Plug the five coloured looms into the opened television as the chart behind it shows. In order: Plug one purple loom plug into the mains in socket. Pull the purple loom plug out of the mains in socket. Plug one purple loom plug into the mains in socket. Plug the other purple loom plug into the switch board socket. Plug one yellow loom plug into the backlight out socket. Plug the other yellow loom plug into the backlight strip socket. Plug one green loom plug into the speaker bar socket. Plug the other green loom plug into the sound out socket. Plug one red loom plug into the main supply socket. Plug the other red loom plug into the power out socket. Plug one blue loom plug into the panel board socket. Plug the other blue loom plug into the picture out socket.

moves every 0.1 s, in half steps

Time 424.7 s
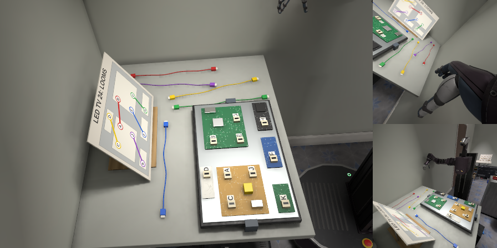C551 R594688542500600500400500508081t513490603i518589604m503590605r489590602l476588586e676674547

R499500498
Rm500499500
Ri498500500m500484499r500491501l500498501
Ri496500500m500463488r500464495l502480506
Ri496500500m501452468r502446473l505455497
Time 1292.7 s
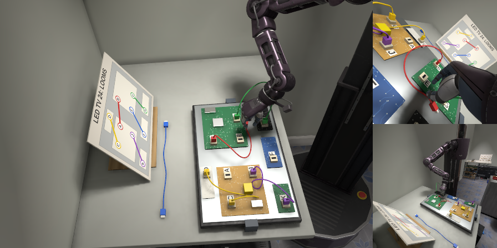C551 R542733435500600500402500479010t512524604i513555605m505537562r492534556l482533550e554656498

hold
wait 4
R501502498
hold
R501500498
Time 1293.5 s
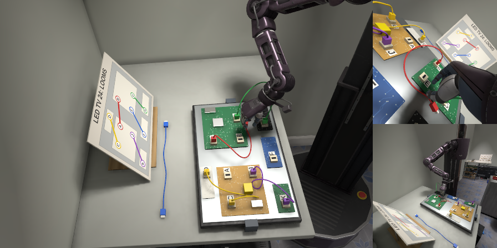C551 R542733435500600500402500479010t512524604i513555605m505537562r492534556l482533550e554656498

hold
hold
R503508497t500501500i500498500
R504518493500502500500t501507498i501493498m500500499r500500499l500500499e503512490
R507530492500504500500t500501500i500498500m500499500r499500500l501500500
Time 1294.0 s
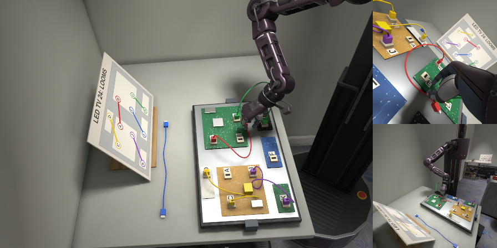C551 R542736434500600500402500480005t513527603i513551604m505537562r492534555l482533550e555658498

R509538490500504500500t501507498i501493498m500500499r500500499l500500499
R509540492500504500500t500498501i500501501m500500501r500500501l500500501
R506536493t501506499i501494498m500500499r500500499l500500499
R506530495t500497501i500502501m500500501r500500501l500500501
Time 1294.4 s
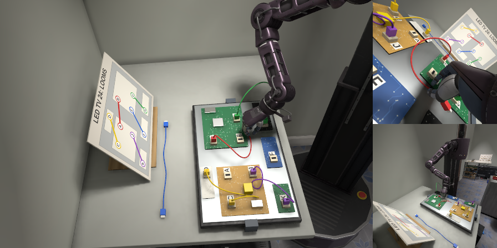C551 R544744433500600500402500482000t513529603i514548604m505536562r492534555l482533549e558664495

R503522497t501506498i501494498m500500499r500500499l500500499
R502512499t500499501i500501501m500500501r500500501l500500501
R502508499t500507498i500494498m500500498r500500498l500500499
Rt501511496i502490496m500500497r500500497l501500498
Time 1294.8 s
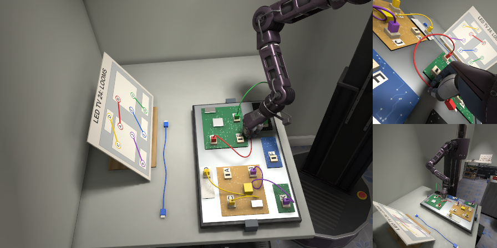C551 R544746433500600500402500482000t513533603i514545603m505536561r492534555l482533549e560666494

Rt499496501i499505501m500500501r500500501l501500500
Rm500500502r500500502l500500501
Rr500500502
Rl500500501
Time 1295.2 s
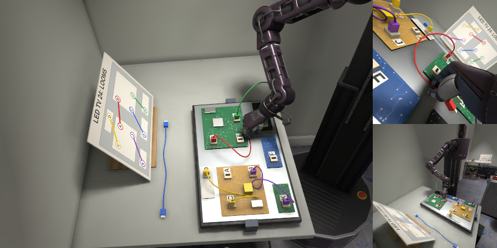C551 R544746433500600500402500482003t513528604i513550605m505536562r492534555l482533550e560666494

hold
hold
Ri499502501
Re509506505
R501500498e529520513
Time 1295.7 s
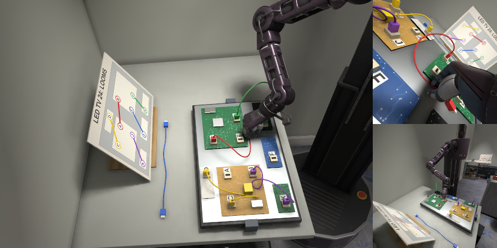C551 R544746433500600500402500482004t513527604i513550605m505536562r492534555l482533550e560666494

Ri499503501e548530521
Re559536520
Ri499503501e564538517
Ri499503501e567538512
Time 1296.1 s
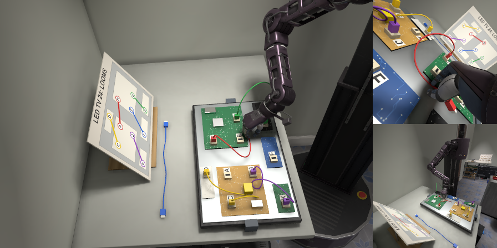C551 R544746433500600500402500482004t513527604i513551605m505536562r492534555l482533550e571673498

Re574540506
Ri499504500e578540498
Re578538492
Re578536484
